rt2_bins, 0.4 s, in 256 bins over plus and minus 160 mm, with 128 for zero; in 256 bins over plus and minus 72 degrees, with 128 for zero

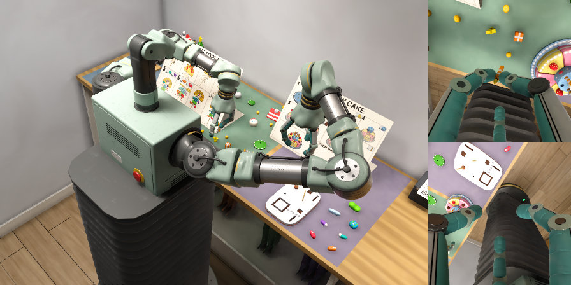R 331 -329 1171, 0 0 -100, -100 -5 0, 53, tips 0 -35 147, 30 17 147, -30 18 146. L 434 85 921, -6 8 -99, 73 -68 -10, 42, tips 0 7 146, 12 -8 149, -56 -33 147. Base. Camera -528 -752 2018, 54 49 -68, 70 -72 4

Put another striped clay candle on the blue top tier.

0 128 128 128 128 128 128 160 128 128 128 128 128 128 128 128 128 136 58 133 130 130 125 206 128 128 128 128 128 128 128 128 128 128 128 128
